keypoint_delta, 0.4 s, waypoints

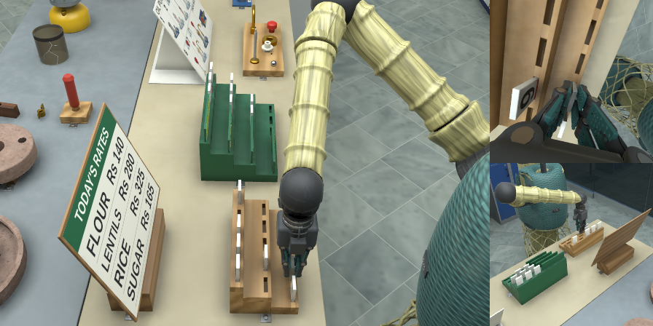R 123 958 704, 1 100 -1, 100 -1 -1, 12. Camera 1027, 1 68 73, 100 -2 0

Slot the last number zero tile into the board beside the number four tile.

R500494500511500501487500501
